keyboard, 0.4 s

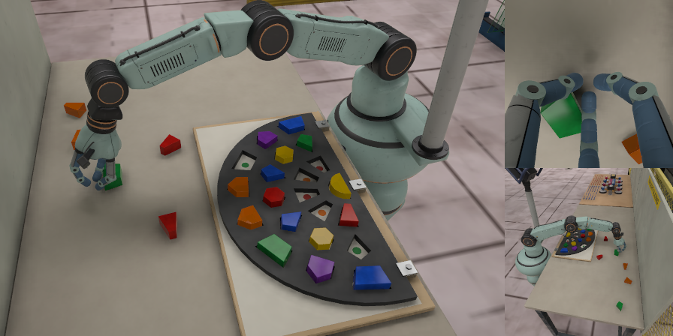R -345 713 705, -28 95 -13, -79 -15 59, 14, tips 0 -16 147, 12 8 146, -13 8 146. Base. Camera 742, 2 69 73, 100 -2 0

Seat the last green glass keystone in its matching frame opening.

> d27 f1 w12 i3 l6 x1 thumb 0 1 0
